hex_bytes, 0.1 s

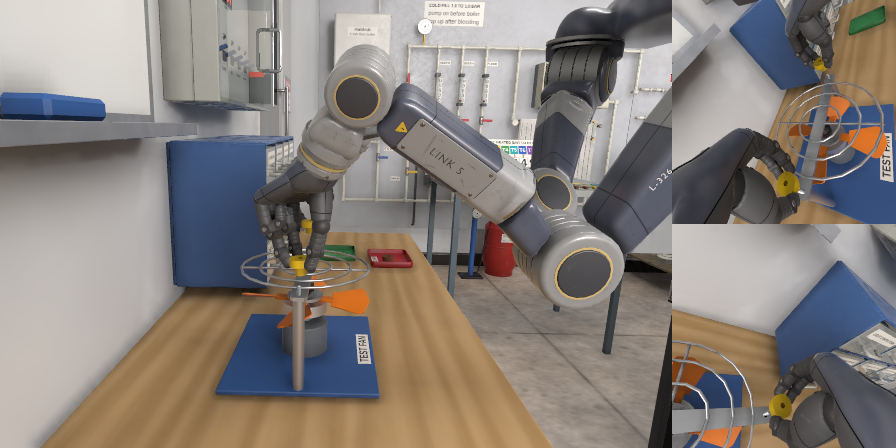R -42 167 804, 0 100 0, -86 0 51, 19, tips 14 30 124, 24 65 125, 5 64 124, -10 43 56, -22 41 51. L -42 167 573, 0 100 0, 68 0 -73, 20, tips 15 -28 124, 25 -63 125, 6 -63 126, -10 -43 56, -22 -42 51. Base. Camera 359, 0 21 98, 100 -2 0

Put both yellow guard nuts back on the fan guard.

7FC800829800800800F398008008008008008008008008008008008008008008007FA802824800800800F4B800800800800800800800800800800800800800800800800800800
